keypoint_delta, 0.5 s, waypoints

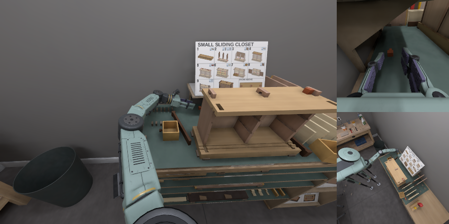R 161 440 676, 96 28 5, 4 3 -100, 44. Base. Camera 511, 0 60 80, 100 0 0

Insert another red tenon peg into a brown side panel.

R511512508498501502501497503 B500500500
